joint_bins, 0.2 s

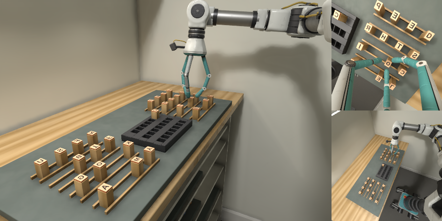R joints 79 79 -71 95 -84 91 -74, 479 -406 74, 0 16 -99, 1 -99 -16, 32, tips 0 -22 200, 19 11 199, -20 11 200. Torso joints 306. Base. Camera 154 386 339, 45 -82 -36, -88 -48 -1

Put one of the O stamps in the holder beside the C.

125 127 127 129 127 125 129 34 128 134 128 124 126 128 132 126 128 128 128 128 128
